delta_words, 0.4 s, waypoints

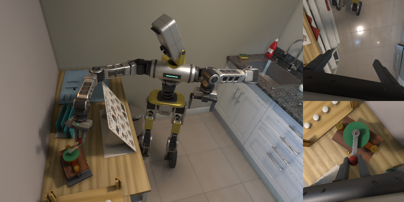R -314 865 639, -7 93 -35, -98 -1 19, 22. L 330 704 779, 0 100 0, 99 0 -13, 110. Base. Camera 1047, 5 66 75, 100 -8 0

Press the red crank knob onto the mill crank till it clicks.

R up 3 open 10 L right 0 B500500500
